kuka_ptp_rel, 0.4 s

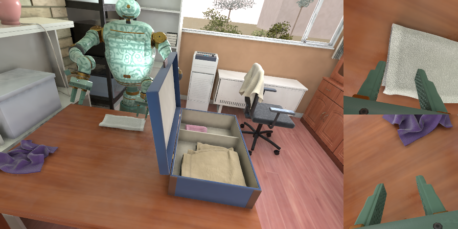R joints 82 8 -74 54 70 -92 -88, 696 -112 219, 51 -15 -85, -31 -95 -3, 47. L joints 48 34 -51 88 78 -96 -109, 541 209 76, 23 -11 -97, 4 -99 13, 46. Torso joints 360. Base. Camera 1521 429 709, -85 -2 -52, -8 99 9

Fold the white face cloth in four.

R: PTP_REL {A1 0.73, A2 -0.71, A3 0.26, A4 -2.36, A5 0.36, A6 0.90, A7 -3.69}
L: PTP_REL {A1 0.74, A2 -0.51, A3 -0.37, A4 -1.10, A5 0.44, A6 -0.53, A7 -1.98}
